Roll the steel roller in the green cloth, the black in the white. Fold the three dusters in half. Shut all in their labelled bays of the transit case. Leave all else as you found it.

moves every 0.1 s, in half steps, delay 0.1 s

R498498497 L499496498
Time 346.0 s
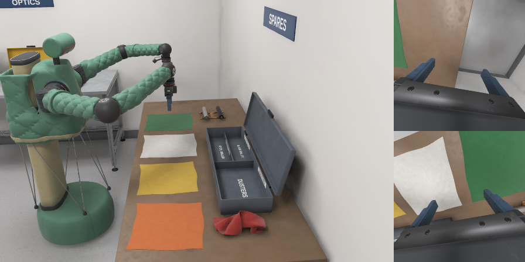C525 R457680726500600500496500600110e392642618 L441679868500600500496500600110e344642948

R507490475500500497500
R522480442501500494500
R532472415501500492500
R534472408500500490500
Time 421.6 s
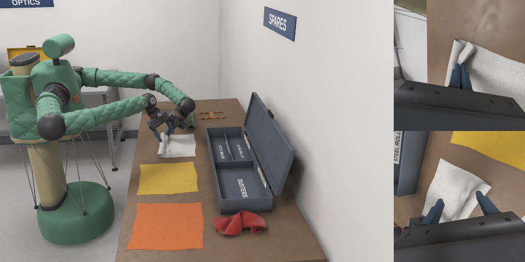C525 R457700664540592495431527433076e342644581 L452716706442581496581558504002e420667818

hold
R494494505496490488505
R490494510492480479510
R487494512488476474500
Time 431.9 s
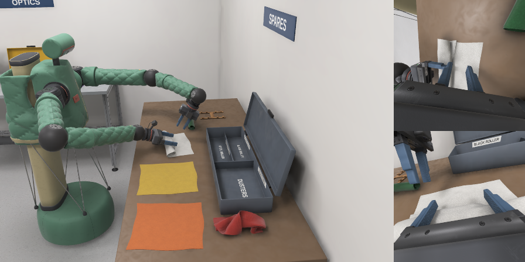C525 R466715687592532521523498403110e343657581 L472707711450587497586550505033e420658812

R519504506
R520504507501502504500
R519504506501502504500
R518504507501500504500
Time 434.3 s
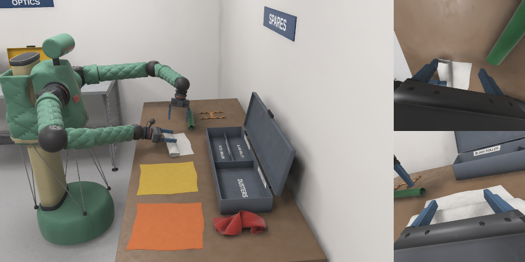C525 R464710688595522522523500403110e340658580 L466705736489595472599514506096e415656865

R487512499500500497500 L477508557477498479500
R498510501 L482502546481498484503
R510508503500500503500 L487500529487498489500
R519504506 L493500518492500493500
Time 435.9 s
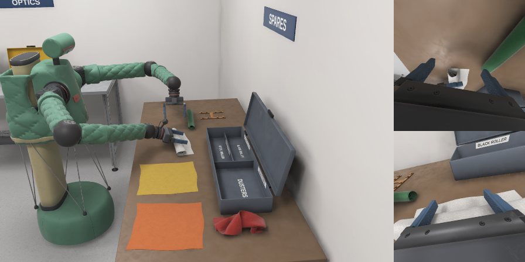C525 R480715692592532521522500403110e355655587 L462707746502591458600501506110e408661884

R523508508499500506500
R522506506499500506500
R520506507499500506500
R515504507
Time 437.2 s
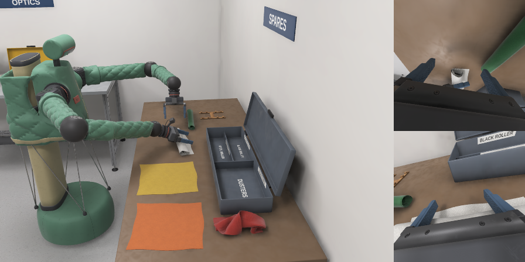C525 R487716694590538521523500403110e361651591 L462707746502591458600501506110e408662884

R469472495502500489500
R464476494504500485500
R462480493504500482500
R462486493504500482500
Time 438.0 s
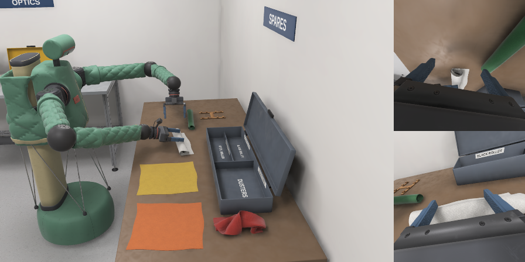C525 R474711691595521522522500403110e349659583 L462707746502591458600501506110e408662884

R505508504
R516502505498500501500
R523502508498500504500
R526502508499500506500e536488518 Le504506492
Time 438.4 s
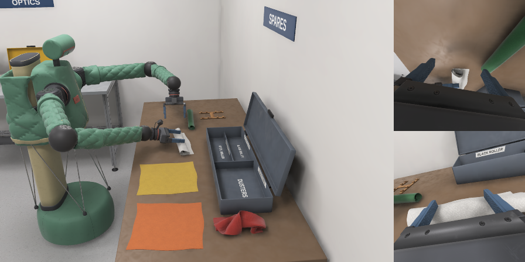C525 R476712691595522522523500403110e350660584 L462707746502591458600501506110e408662884

R528504507499500506500
R528504507498500507500
R528504507499500508500
R529506509
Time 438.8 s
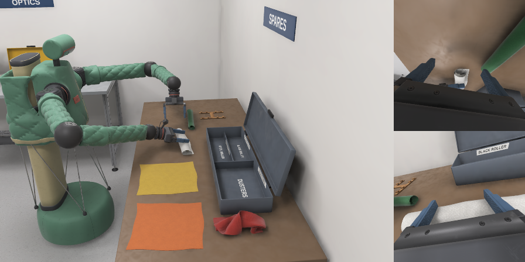C525 R482713693594526522523500403110e355657587 L462707746502591458600501506110e408662884

R530506508499500506500
R529506509498500507500
R529506509498502507500
R529506509498500507500
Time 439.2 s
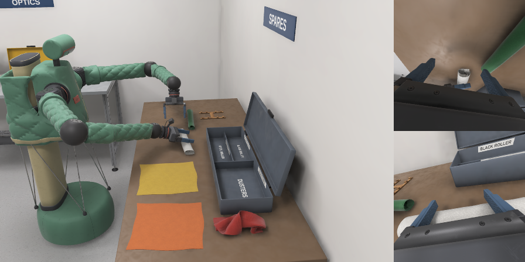C525 R489714694593530522523500403110e361655590 L462707746502591458600501506110e408662884

R529506509498500507500
R526506508499500506500
R525504507499500506500
R523502508
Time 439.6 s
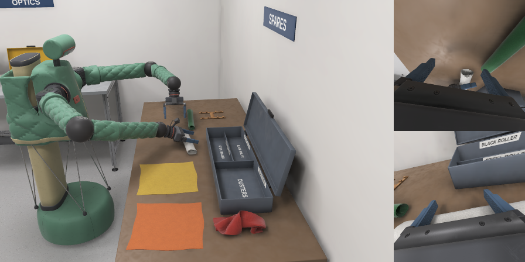C525 R495716695591534521523500403110e366653594 L462707746502591458600501506110e408662884

R522502506498500504500
R519502506498500504500e529490523
R512500506500500503500e523492518
hold
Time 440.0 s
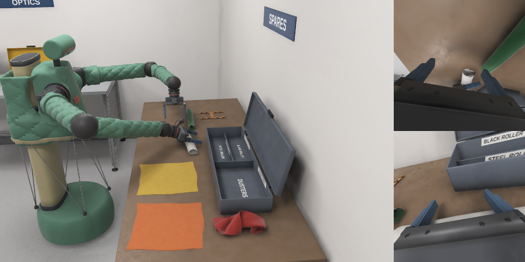C525 R500718697590537521523500403110e371651597 L462707746502591458600501506110e408662884

hold
hold
hold
hold
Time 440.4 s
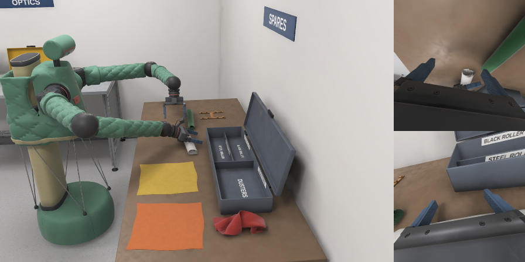C525 R500718697590538521523500403110e371651598 L462707746502591458600501506110e408662884

R500490503 L499496508
R501484502 L500494517503500500495
R501474502 L502490530
R498468501 L502486540504500499491
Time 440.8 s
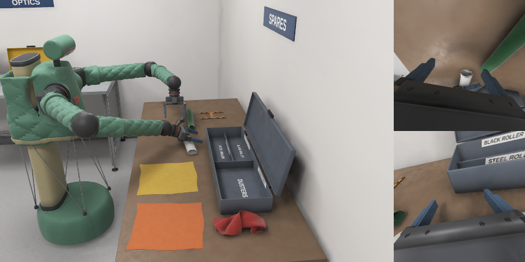C525 R501716697590538521523500403110e371650598 L462706748501591459600501506110e407662885

R494448505 L504484546506500501500
R492434509501502502496 L506484548507500500496e493490515
R489432523505510506500e508476507 L504484549507500500500e492488516
R487440539509520513491e535456534 L505484551507500500496e490490517
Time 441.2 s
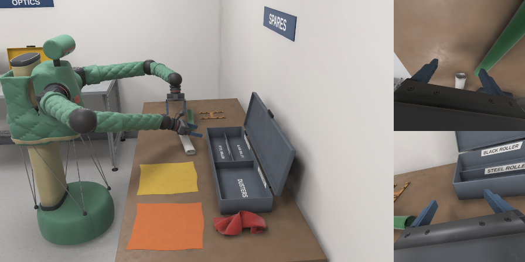C525 R500706698590538520522501402106e370645597 L463704758502593463600501506097e405660890

R488460548513526518500e548450549 L505488551507500500500e495496516
R492468550513526518495 L506484548506500501496e492492513
R490486547513526518500 L505486551506500501500
R490484547513526518496 L506482548507502500496
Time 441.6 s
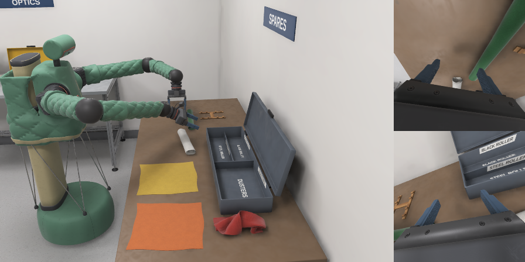C525 R498698708587549507501513401096e378634606 L465701769501595467600501506089e401656897

R489488545514526519500 L503484548507502500500
R488486548514526519495 L504484549507500500496
R488486551513528518500 L505484551507500500500
R488488548513526518496 L504486549507500500496e493490510
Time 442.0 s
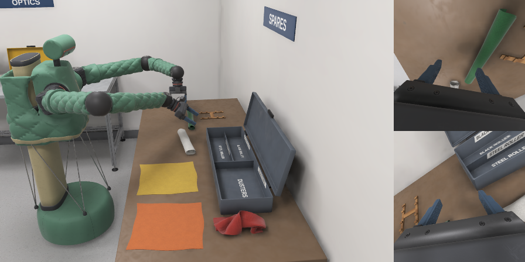C525 R496696717581559498483521404087e384631613 L466698778501596472600500506081e399654900

R488488548513526518500 L504486549506500501500e493492510
R487488547514526519495 L506484548507500500496e493494510
R487486549514526519500 L506484548507500500500e491492512
R488486548513528518495 L504484549507500500496
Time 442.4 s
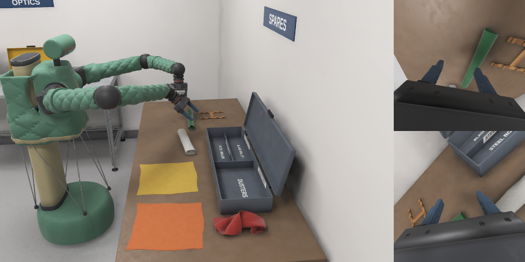C525 R494694726571570490462527412078e392627623 L468696788501597476600500506073e396651905

R487486549513528518500 L504484549507502500500
R487486549514526519496e539494560 L504482549507502500496
R487488549514526519500 L504484549507500500500
R487486549513526518495 L506484548506500501496
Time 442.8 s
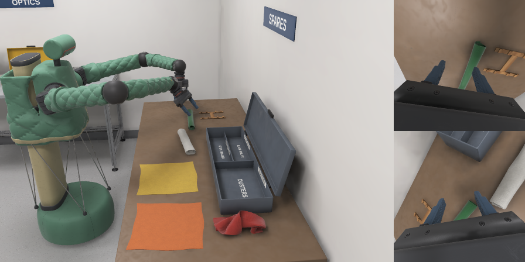C525 R491692737559580485442528424069e399625634 L469693799501598481600500505065e392649909

R487488549513526518500 L506486548506500501500
R487486549514526519495 L506484548507500500496
R487486549514526519500 L506484548507500500500
R486484548513526518496e529506556 L504482546507502500496e495492506
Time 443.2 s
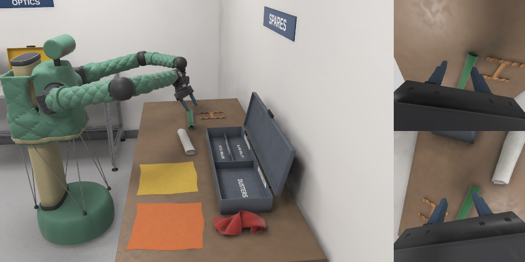C525 R489690747544588483425526439059e405624644 L470691809501599485600500505057e389647913

R485486551515526517500e527506554 L504484546507502500500e495490504
R485486551516526518495 L503482548507500500496
R487486549514526519500 L504484546507500500500
R487486549514526519496 L506482545507500500496
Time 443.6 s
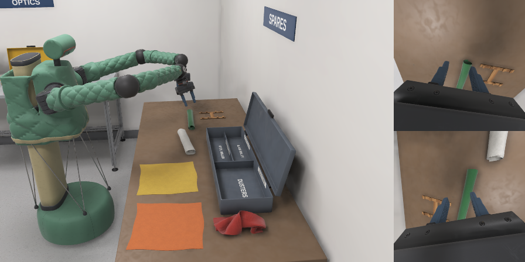C525 R486688758529595486412521457050e409624653 L472688819500599490600500504049e386645916

R487486549514528519500 L506484545507500500500
R487484549515526517495e522514551 L504484546507500500496
R487484549515526517500 L503484545507500500500
R486484548515526517497 L503484545507500500497
